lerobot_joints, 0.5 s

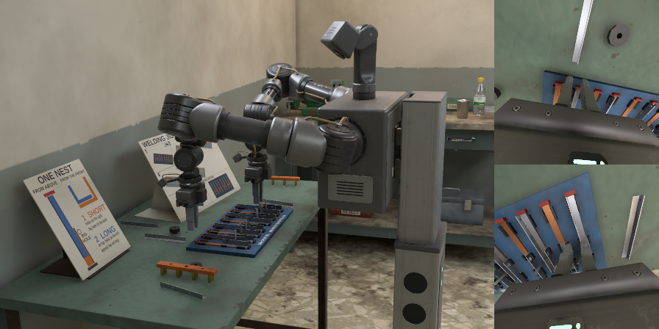R joints 107 20 -114 122 -67 4 11, 434 -147 55, 1 0 -100, -3 -100 0, 16. L joints 105 18 -115 99 -68 11 -6, 527 146 54, 0 0 -100, 6 -100 0, 16. Torso joints 703. Base. Camera -287 1607 655, 38 -89 -24, -92 -39 -3
{"right_j1.pos": 106.7, "right_j2.pos": 20.0, "right_j3.pos": -114.2, "right_j4.pos": 121.6, "right_j5.pos": -66.6, "right_j6.pos": 3.8, "right_j7.pos": 10.7, "right_grip.pos": 15, "left_j1.pos": 104.7, "left_j2.pos": 17.5, "left_j3.pos": -115.1, "left_j4.pos": 98.9, "left_j5.pos": -67.5, "left_j6.pos": 10.9, "left_j7.pos": -6.3, "left_grip.pos": 15, "t1.pos": 703.2, "forward.pos": 0.0, "left.pos": 0.0, "turn_left.pos": 0.0}

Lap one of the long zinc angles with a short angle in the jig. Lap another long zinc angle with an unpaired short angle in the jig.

{"right_j1.pos": 109.4, "right_j2.pos": 38.7, "right_j3.pos": -119.3, "right_j4.pos": 131.5, "right_j5.pos": -67.7, "right_j6.pos": 0.5, "right_j7.pos": 7.2, "right_grip.pos": 15, "left_j1.pos": 103.5, "left_j2.pos": 11.8, "left_j3.pos": -119.9, "left_j4.pos": 75.8, "left_j5.pos": -66.9, "left_j6.pos": 19.2, "left_j7.pos": -21.8, "left_grip.pos": 15, "t1.pos": 702.4, "forward.pos": -0.1, "left.pos": 0.0, "turn_left.pos": 0.0}
